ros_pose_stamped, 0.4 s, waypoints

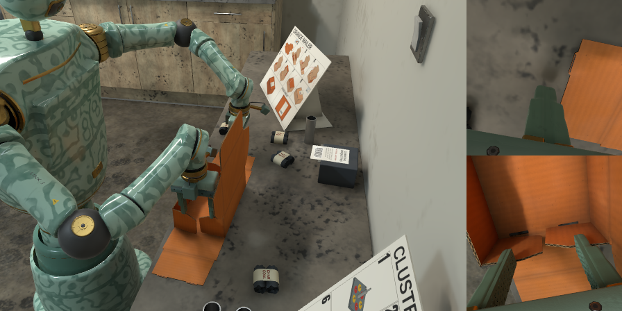R 480 -108 81, 1 1 -100, 100 -8 1, 65. L 529 285 35, -1 0 -100, -11 -99 0, 0. Base. Camera 694 -790 758, -14 80 -58, 99 16 -2
right_pose: {position: {x: 0.4798, y: -0.1084, z: 0.0809}, orientation: {x: -0.735, y: -0.679, z: -0.006, w: 0.002}}
right_gripper: {position: 0.0649}
left_pose: {position: {x: 0.5291, y: 0.2854, z: 0.0347}, orientation: {x: -0.998, y: 0.055, z: 0.006, w: 0.001}}
left_gripper: {position: 0.0000}
base: {forward: 0.0000, left: 0.0000, turn_left: 0.000}

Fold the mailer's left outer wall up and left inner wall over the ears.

right_pose: {position: {x: 0.4789, y: -0.1097, z: 0.0727}, orientation: {x: -0.735, y: -0.679, z: -0.003, w: 0.002}}
right_gripper: {position: 0.0654}
left_pose: {position: {x: 0.5300, y: 0.2831, z: 0.0341}, orientation: {x: -0.998, y: 0.056, z: 0.006, w: 0.001}}
left_gripper: {position: 0.0003}
